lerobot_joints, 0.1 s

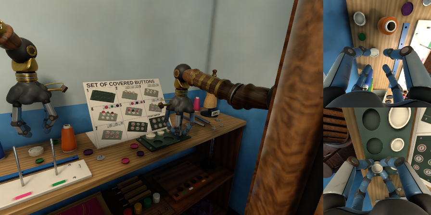R joints -52 1 43 99 -1 -100 50, 538 -162 43, 0 0 -100, 75 -66 0, 31, tips 0 -26 179, 25 0 178, 0 25 179, -25 0 180. L joints 56 81 -127 87 -99 54 -85, 639 417 109, -1 -1 -100, -54 -84 1, 58, tips 0 38 179, 38 -1 179, 0 -39 179, -38 0 179. Torso joints 616. Base. Camera -100 281 392, 84 -45 -29, -46 -89 4
{"right_j1.pos": -51.9, "right_j2.pos": 0.7, "right_j3.pos": 42.5, "right_j4.pos": 99.4, "right_j5.pos": -0.7, "right_j6.pos": -99.6, "right_j7.pos": 50.3, "right_grip.pos": 16, "right_thumb_x.pos": 0.0, "right_thumb_y.pos": -25.5, "right_thumb_z.pos": 178.8, "right_index_x.pos": 25.5, "right_index_y.pos": 0.0, "right_index_z.pos": 178.5, "right_middle_x.pos": 0.0, "right_middle_y.pos": 25.4, "right_middle_z.pos": 178.7, "right_ring_x.pos": -25.0, "right_ring_y.pos": 0.1, "right_ring_z.pos": 179.5, "left_j1.pos": 55.9, "left_j2.pos": 80.5, "left_j3.pos": -126.5, "left_j4.pos": 87.1, "left_j5.pos": -99.0, "left_j6.pos": 53.7, "left_j7.pos": -85.5, "left_grip.pos": 30, "left_thumb_x.pos": 0.0, "left_thumb_y.pos": 38.3, "left_thumb_z.pos": 179.0, "left_index_x.pos": 38.3, "left_index_y.pos": -0.5, "left_index_z.pos": 179.1, "left_middle_x.pos": 0.1, "left_middle_y.pos": -39.2, "left_middle_z.pos": 178.9, "left_ring_x.pos": -38.4, "left_ring_y.pos": 0.0, "left_ring_z.pos": 179.3, "t1.pos": 615.6, "forward.pos": 0.0, "left.pos": 0.0, "turn_left.pos": 0.0}

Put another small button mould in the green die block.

{"right_j1.pos": -51.9, "right_j2.pos": 0.6, "right_j3.pos": 42.5, "right_j4.pos": 99.5, "right_j5.pos": -0.6, "right_j6.pos": -99.6, "right_j7.pos": 50.3, "right_grip.pos": 8, "right_thumb_x.pos": 0.0, "right_thumb_y.pos": -22.5, "right_thumb_z.pos": 177.5, "right_index_x.pos": 21.4, "right_index_y.pos": 0.3, "right_index_z.pos": 176.6, "right_middle_x.pos": 0.1, "right_middle_y.pos": 22.2, "right_middle_z.pos": 177.4, "right_ring_x.pos": -20.6, "right_ring_y.pos": 0.1, "right_ring_z.pos": 177.8, "left_j1.pos": 55.6, "left_j2.pos": 78.9, "left_j3.pos": -127.0, "left_j4.pos": 83.1, "left_j5.pos": -98.8, "left_j6.pos": 52.5, "left_j7.pos": -87.5, "left_grip.pos": 30, "left_thumb_x.pos": 0.0, "left_thumb_y.pos": 38.4, "left_thumb_z.pos": 179.0, "left_index_x.pos": 38.2, "left_index_y.pos": -0.5, "left_index_z.pos": 179.1, "left_middle_x.pos": 0.2, "left_middle_y.pos": -39.3, "left_middle_z.pos": 178.9, "left_ring_x.pos": -38.3, "left_ring_y.pos": 0.0, "left_ring_z.pos": 179.4, "t1.pos": 615.8, "forward.pos": -0.1, "left.pos": 0.1, "turn_left.pos": 0.0}
